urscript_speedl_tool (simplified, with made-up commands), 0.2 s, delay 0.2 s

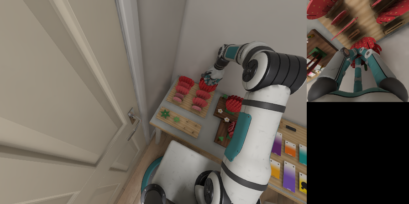R 382 707 559, -1 100 0, 49 0 87, 11, tips 0 -11 148, 10 -3 149, 8 13 147, -8 12 147, -10 -3 149. Base. Camera 831, 0 87 50, 100 0 0

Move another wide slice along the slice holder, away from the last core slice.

speedl(in_tool([-0.001, -0.009, -0.082, 0.00, 0.00, 0.00]), a=5)
rq_move(255)
set_thumb([0.000, -0.002, -0.010])
set_index([-0.009, 0.002, -0.027])
set_middle([-0.010, -0.018, -0.010])
set_ring([0.014, -0.017, -0.010])
set_little([0.005, 0.001, -0.027])
set_base([0.000, 0.000, 0.00])
